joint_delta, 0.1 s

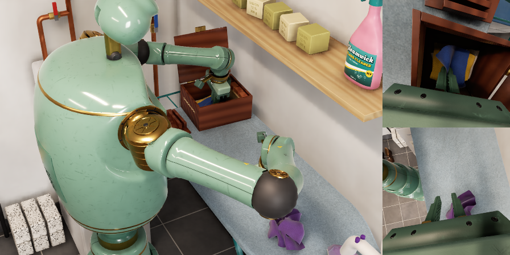R joints 107 67 -123 127 -103 53 -53, 368 -208 1009, 9 43 -90, 99 4 12, 26. L joints 56 44 -59 93 97 -125 -98, 486 318 943, 2 22 -97, 2 97 22, 3. Torso joints 402. Base. Camera -268 -1173 2016, 33 75 -58, 91 -41 -1

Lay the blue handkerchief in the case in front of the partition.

L499498501496501503496502
